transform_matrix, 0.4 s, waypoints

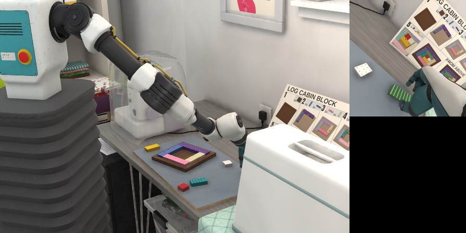R 244 -659 52, 0 0 -100, 79 -61 0, 23, tips 15 21 124, 15 73 125, 7 44 74, -10 40 66, -22 39 60. Base. Camera -1312 -894 841, 89 29 -35, 29 -95 -5
matrix: 0.612 0.791 0.002 0.244 0.791 -0.612 -0.002 -0.659 -0.001 0.003 -1.000 0.052; gripper: 0.023; thumb: 0.015 0.021 0.124; index: 0.015 0.073 0.125; middle: 0.007 0.044 0.074; ring: -0.010 0.040 0.066; little: -0.022 0.039 0.060
base: 0.000 0.000 0.000

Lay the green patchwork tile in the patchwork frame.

matrix: 0.614 0.790 0.002 0.238 0.790 -0.614 -0.002 -0.666 -0.001 0.003 -1.000 0.034; index: 0.015 0.072 0.125; little: -0.021 0.039 0.060
base: 0.000 0.000 0.001
